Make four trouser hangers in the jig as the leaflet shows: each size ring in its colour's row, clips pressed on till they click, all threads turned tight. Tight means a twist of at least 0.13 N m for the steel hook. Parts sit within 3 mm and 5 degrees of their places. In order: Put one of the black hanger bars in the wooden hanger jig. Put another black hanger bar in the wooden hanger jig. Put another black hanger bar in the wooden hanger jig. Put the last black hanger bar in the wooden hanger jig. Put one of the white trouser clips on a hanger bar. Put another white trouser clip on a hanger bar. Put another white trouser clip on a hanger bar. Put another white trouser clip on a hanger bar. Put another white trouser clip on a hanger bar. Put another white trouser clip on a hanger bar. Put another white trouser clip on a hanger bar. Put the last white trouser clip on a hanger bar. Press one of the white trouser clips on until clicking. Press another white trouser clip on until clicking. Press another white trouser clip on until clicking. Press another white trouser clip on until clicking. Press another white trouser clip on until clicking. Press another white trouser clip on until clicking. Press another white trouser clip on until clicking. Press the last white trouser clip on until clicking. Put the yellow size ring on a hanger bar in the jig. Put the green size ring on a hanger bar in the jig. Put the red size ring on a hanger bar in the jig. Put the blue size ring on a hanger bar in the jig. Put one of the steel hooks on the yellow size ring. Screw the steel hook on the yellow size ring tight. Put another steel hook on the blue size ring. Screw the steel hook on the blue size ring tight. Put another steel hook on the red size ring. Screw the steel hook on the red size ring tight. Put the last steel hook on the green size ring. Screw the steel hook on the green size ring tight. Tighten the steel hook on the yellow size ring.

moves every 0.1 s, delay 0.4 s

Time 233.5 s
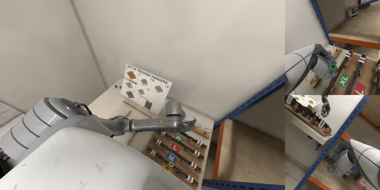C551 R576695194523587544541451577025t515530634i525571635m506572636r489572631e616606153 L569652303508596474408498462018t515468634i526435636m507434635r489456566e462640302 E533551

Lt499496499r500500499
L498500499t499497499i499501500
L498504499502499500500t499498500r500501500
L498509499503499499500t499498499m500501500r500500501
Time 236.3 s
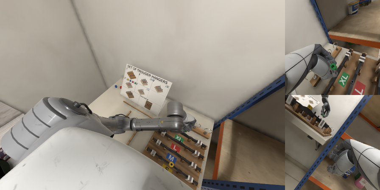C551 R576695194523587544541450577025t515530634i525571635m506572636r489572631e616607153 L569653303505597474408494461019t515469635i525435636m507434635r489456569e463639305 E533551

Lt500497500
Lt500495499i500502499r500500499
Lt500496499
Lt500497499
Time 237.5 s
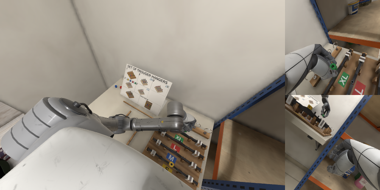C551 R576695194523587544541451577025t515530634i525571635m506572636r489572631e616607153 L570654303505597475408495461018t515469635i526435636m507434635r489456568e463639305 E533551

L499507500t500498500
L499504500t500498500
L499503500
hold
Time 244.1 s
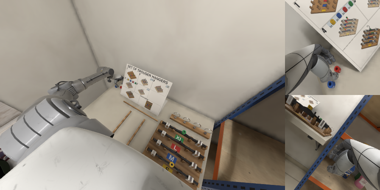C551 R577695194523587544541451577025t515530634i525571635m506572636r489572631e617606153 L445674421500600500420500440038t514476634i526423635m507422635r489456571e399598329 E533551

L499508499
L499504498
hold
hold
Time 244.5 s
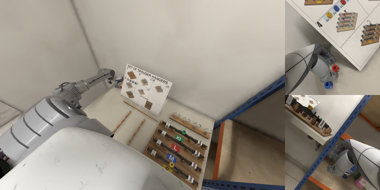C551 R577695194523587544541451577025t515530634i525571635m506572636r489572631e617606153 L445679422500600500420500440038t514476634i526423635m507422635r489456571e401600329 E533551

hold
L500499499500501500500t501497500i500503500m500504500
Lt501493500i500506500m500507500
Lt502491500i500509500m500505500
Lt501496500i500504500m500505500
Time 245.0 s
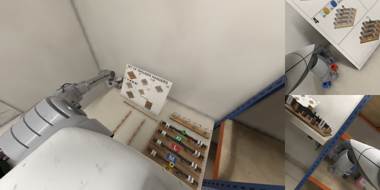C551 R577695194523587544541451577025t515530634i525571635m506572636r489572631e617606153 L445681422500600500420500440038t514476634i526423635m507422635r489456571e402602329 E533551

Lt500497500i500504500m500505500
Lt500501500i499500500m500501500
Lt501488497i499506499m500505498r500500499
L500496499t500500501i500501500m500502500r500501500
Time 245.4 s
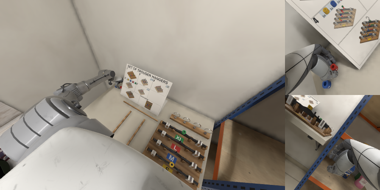C551 R577695194523587544541451577025t515530634i525571635m506572636r489572631e617606153 L445681422500600500419500441024t515469634i526430635m507428635r489456571e402602329 E533551

L499485498t500499500m500502500
L496474496t501482494i498509497m499510496r500500499
L491470490500503500500t504465484i497516494m499516492r500500497
L486470485500505500500t503472489i498513496m499513494r500500497
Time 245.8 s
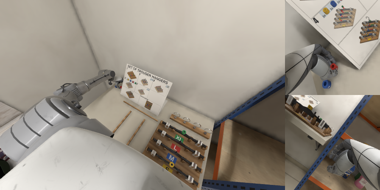C551 R577695194523587544541451577025t515530634i525571635m506572636r489572631e617606153 L445681422500600500419500441018t516466633i525432635m507432635r489456571e402601329 E533551

L479470479500508500500t502473489i498514495m500515493r500500497
L476468473499510499500t502475491m500514494r500500497
L479466466499512499500t501478492i498511496m500512495r500500497
L487467460499513500500t501483494i499508497m500510496r500499497
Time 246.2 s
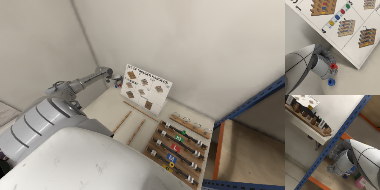C551 R577695194523587544541451577025t515530634i525571635m506572636r489572631e617606153 L442671419500600501418500443015t516464633i525433635m506433635r489457569e396597327 E533551

L504475456500513500500t500487496i499506498m500508497r500499497
L521484455499513500500t500490497i500504499m500506498r500499497e483480486
L534492457499512500500t499491497i500503499m499505498r500499497
L540497461499511499500t499492498
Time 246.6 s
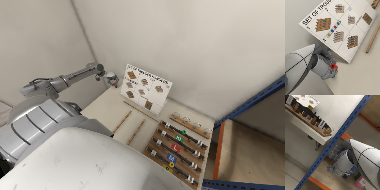C551 R577695194523587544541450577025t515530634i525571635m506572636r489572631e617607153 L434658407500600501410500456015t516464633i525434635m507433635r489457565e383586320 E533551

L542499462499510499500t500491497r500499499
L542500462499510499500t500486496i499506499m500508497r500498499
L542499462499509499500t500482494i498507498m500509496
L543499462500509499500t501481494i498509498m500511496
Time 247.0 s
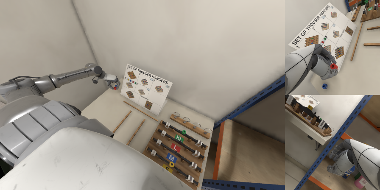C551 R577695194523587544541450577025t515530634i525571635m506572636r489572631e617606153 L444652389499600501404500473016t516465634i526434635m507432635r489455561e375577314 E533551

L543499462500510500500t500482494i499508497m500510496
L542500462499510500500t500484495i499507498m500509496
L542500463499510499500t500487496i499505498m499508497
L542499463500510499500t499489497i499504499m499507498
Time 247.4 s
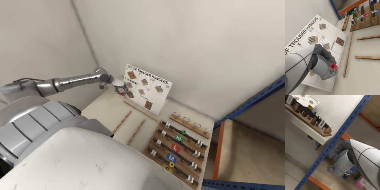C551 R577695194523587544541451577025t515530634i525571635m506572636r489572631e617606153 L462652373500600500401500486015t516465633i525434635m507433635r489453560e376579314 E533551

L541499463500509499500t499490497i499503499m500506498
L541499462500509499500t499491497
L541499463500510500500t499492498m500505498
L542499463499510500500t499492498i500503499e530531509
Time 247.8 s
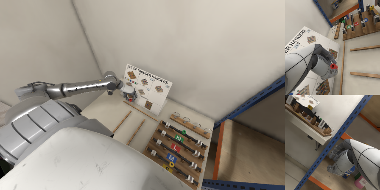C551 R577695194523587544541451577025t515530634i525571635m506572636r489572631e617606153 L480652358500600500400500501016t516465634i526434635m507433635r489453560e380586316 E533551

L542500463499509499500t499491497e533532507
L541500463500509499500t499491497e536531507
L541499462500510499500t499491497e539528508
L541499462500510500500t499489497i499504499m500507497e542527507
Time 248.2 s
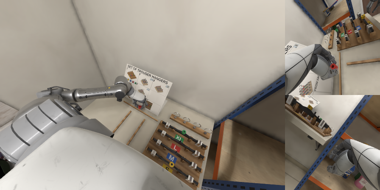C551 R577695194523587544541451577025t515530634i525571635m506572636r489572631e617606153 L498652342499600501401499515016t516466634i525434635m507433636r489453560e390597320 E533551

L541499463500509500500t499486496i499505498m500508496e545525506
L541499463500509499500t499485495i499506498m500509496e547523505
L541499463499510499500t500485495e548521504
L541499463499510500500t500483494i499506498m499510496e551519502
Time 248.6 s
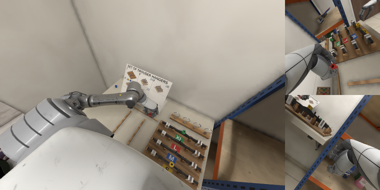C551 R577695194523587544541451577025t515530634i525571635m506572636r489572631e617606153 L516652326500600500404500529016t516465633i526434635m507433636r489453560e405611323 E533551

L540499463500510500500t500483494i498507498
L540499463500509499500t500483495
L538499465500509499500t500483495
L535499468500508499500t500483495
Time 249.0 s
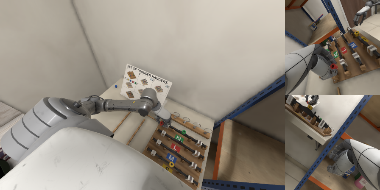C551 R577695194523587544541451577025t515530634i525571635m506572636r489572631e617606153 L534652311500600500409500543015t516465633i526434635m507433635r489453560e425621326 E533551

L526499476499506499500t499484495i499507498
L516498484499504499500t499486496i499506499m500509497
L510498489500503499500t499488496i500505499m500508497
L507499492500502499500t498489497i500504499m500507497
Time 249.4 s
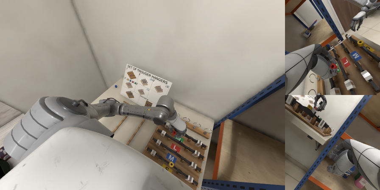C551 R576695194523587544541451577025t515530634i525571635m506572636r489572631e616606153 L551652296500600501416499555015t516465634i525434635m506433635r489453560e447626326 E533551

L504500495t498492498i500502499m500505498
Lt498495498i499501499m500504498
Lt498496499i499500500r500501501
Lt498497499m500503499r500501502
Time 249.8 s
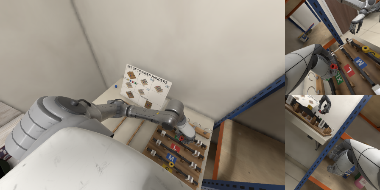C551 R576695194523587544541451577025t515530634i525571635m506572636r489572631e616607153 L559652289500600500420500560016t516465634i526434635m507433635r489453560e459627325 E533551

Lt498492498i500502499m500505498r500501503
Lt499486496i500505498m500507497
Lt499486496r500500499
Lt499485496m499508497
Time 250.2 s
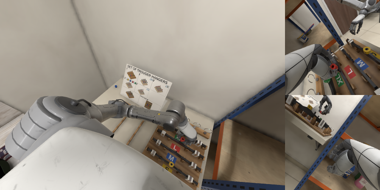C551 R576695194523587544541451577025t515530634i525571635m506572636r489572631e616607153 L560652288500600500420500560017t516466634i525433635m507433635r489454561e460628325 E533551

Lt499486496r500499498
L498500500t499486496
Lt498488496i499504499
L498499500t498490497i499503500m500507498
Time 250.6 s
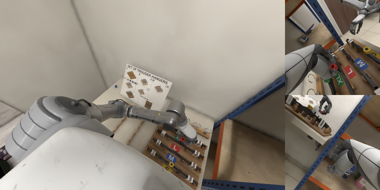C551 R576695194523587544541451577025t515530634i525571635m506572636r489572631e616607153 L560652288500600500420500560016t516465634i526434635m507433635r489454562e460628325 E533551

Lt498491497
Lt498492497i499503499m500506497
Lt498495498i500501499m500505498
Lt497496499m500504499
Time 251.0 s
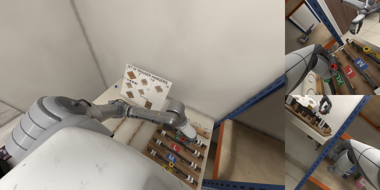C551 R576695194523587544541451577025t515530634i525571635m506572636r489572631e616607153 L560652288500600500420500560016t516465634i526434635m506433635r489453561e460628325 E533551

Lt498492498m500504498r500501501
Lt499486496i499504499m500508497
Lt499481494i499507498m499510495
Lt499482494m499510496r500500499
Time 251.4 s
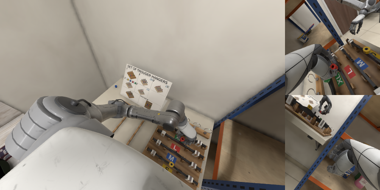C551 R576695194523587544541451577025t515530634i525571635m506572636r489572631e616607153 L560652288500600500420500560017t516466634i526434635m507433635r489453561e460628325 E533551

Lt499483495r500499499
L498502500t499485495i499505499
L498506499499501498500t498485496
L498510499498501498500t498487496i499504499m500508497e493506493
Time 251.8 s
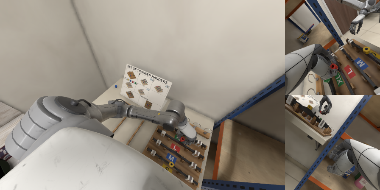C551 R576695194523587544541451577025t515530634i525571635m506572636r489572631e616607153 L560652288500600500420500560015t516465634i526434635m507433635r489454562e460628325 E533551

L498512499t498489497i499503499m500507497
L498511500t497492498i499502500m500506498
L498508500t497495498i500501499m500504498
L499505500t497496499i500500499m500504499r500501501
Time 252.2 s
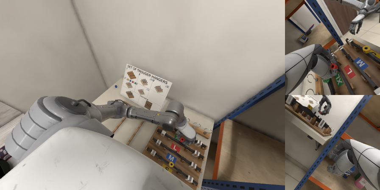C551 R576695194523587544541451577025t515530634i525571635m506572636r489572631e616607153 L559654288502600499420502560015t516465634i526434635m506433635r489453561e459628324 E533551

L499504500t498497499i500499500m500503499r500501502
L499504499t498494499i500500501m500503499r500501503
Lt499489497i499503500m500506498
Lt499486496i499507498m500508497r499500500
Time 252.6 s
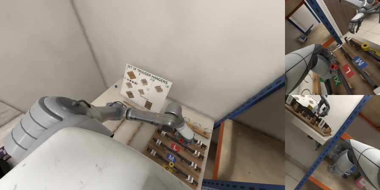C551 R576695194523587544541451577025t515530634i525571635m506572636r489572631e616606153 L559658288502600498420503561017t516466634i526434635m507433635r489453561e457630322 E533551

Lt499490497i499505498m500507497r500499498
Lt498492498i499503499m500506498
Lt498494499i500501500
Lt498495499m500504499r500501500
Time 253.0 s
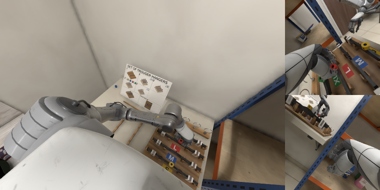C551 R576695194523587544541451577025t515530634i525571635m506572636r489572631e616606153 L559660288502600498420503560016t516465634i526434635m507432635r489455564e457630321 E533551

L498502500t499497499i500501500m500502499
L498507500500501499500t500499500m500500499r500500501
L499508500t500500499i500500499m500499500r500499500
L499504500500500500500i500499500
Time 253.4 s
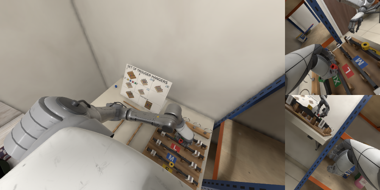C551 R576695194523587544541451577025t515530634i525571635m506572636r489572631e616606153 L559660288502600498420503560017t516466634i526434635m507433635r489454561e457630321 E533551

Lt500501500i500498500m500499500
Lt500501500m500499500
L498493500t499505500i500495500m500495500
L498482500t499508500i500491500m500492500r500502504
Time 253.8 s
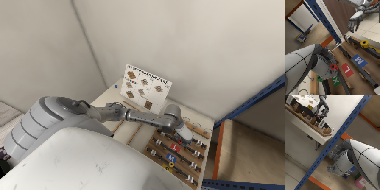C551 R576695194523587544541451577025t515530634i525571635m506572636r489572631e616606153 L560662288503600498421503561019t516467634i526434635m507431635r489454562e456630321 E533551

L494478504500498500500i500491500r500503507
L487482511500496500500r500502507
L478489518500494500500r500501505
L470496524500492500500
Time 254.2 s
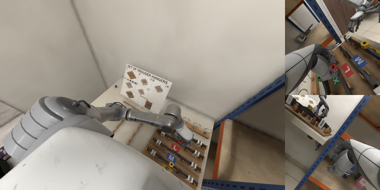C551 R576695194523587544541451577025t515530634i525571635m506572636r489572631e616606153 L559661288502600498421503561025t515470634i526430635m507428636r489454562e456630321 E533551

L464500529500491500500r500500502
L460501533500490500500e452492499
L458501535500490501500e450490497
L458501535500489501500
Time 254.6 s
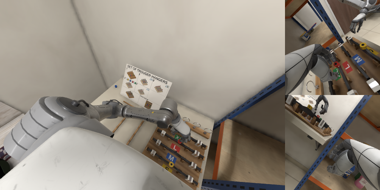C551 R576695194523587544541450577025t515530634i525571635m506572636r489572631e616606153 L553654294502600498417503555037t514476634i526423635m507423636r489456570e451628324 E533551

L458501535500489501500
L458502536501489501500
L458501536501490500500
L458501535500489500500
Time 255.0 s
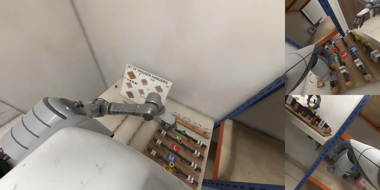C551 R577695194523587544541450577025t515530634i525571635m506572636r489572631e616607153 L536655308503600498409503542038t514476634i526422635m507423636r489456571e431625324 E533551

L458501535500489501500e460478491
L458502535500489501500
L458501535501489501500
L458501535501489501500
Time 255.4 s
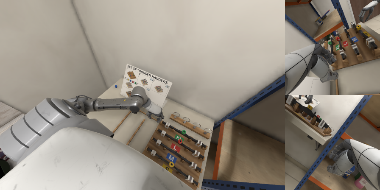C551 R577695194523587544541450577025t515530634i525571635m506572636r489572631e617606153 L519655324503600499404503527038t514476634i526422635m507423636r489456571e411616322 E533551

L458501535500489501500
L459501535500489500500
L459501535501489500500e478477490
L459501535501490501500e481479491
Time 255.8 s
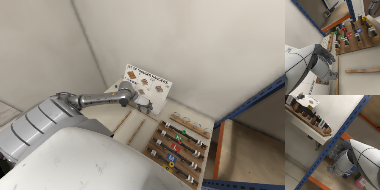C551 R577695194523587544541450577025t515530634i525571635m506572636r489572631e617606153 L501656339502600499401502511038t514476634i526422635m507423636r489456571e394606318 E533551

L458501535500490501500
L459501535500489501500
L459501535501489501500
L459501535501489501500
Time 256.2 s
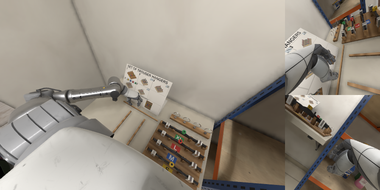C551 R577695194523587544541450577025t515530634i525571635m506572636r489572631e617606153 L484656354502600500400502494038t514476634i526422635m507423636r489456571e383594314 E533551

L459501535500489501500
L459501535500489500500
L459501535501489501500
L459500535501489501500
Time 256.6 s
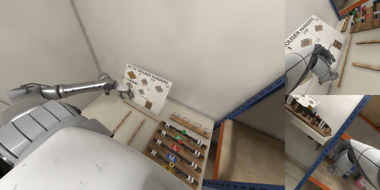C551 R577695194523587544541450577025t515530634i525571635m506572636r489572631e617606153 L466657370501600500402501479038t514476634i526422635m507423636r489456571e377585312 E533551

L459500534500489501500
L459501535500489501500
L462502535501490501500
L465503535501490501500
